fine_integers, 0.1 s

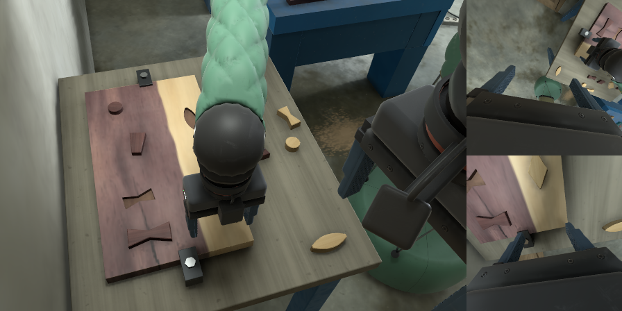R 890 57 77, 2 -2 -100, -98 19 -2, 82. L 839 267 355, 0 0 -100, 0 -100 0, 110. Camera 1041 330 653, -32 -53 -79, -89 46 5
89043,5732,7736,-19940,24231,-359,8175,83944,26688,35522,-31407,-9,34,11000

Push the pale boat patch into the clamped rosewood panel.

83922,8371,7708,-20216,24042,-180,8175,83951,26671,35501,-31396,-7,14,11000
